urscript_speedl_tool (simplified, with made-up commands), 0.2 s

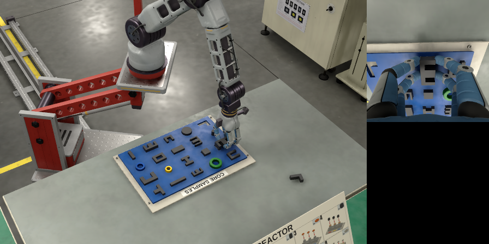R 188 1409 1370, 0 100 0, 54 0 -84, 26, tips 18 -21 146, 18 21 146, -18 21 146, -18 -21 146. Base. Camera 1443, 1 69 72, 100 -1 0

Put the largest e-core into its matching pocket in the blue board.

speedl(in_tool([0.000, 0.000, 0.022, 0.00, 0.00, 0.00]), a=5)
rq_move(232)
set_thumb([0.000, 0.000, 0.000])
set_index([0.000, 0.000, 0.000])
set_middle([0.000, 0.000, 0.000])
set_ring([0.000, 0.000, 0.000])
set_base([0.000, 0.000, 0.00])
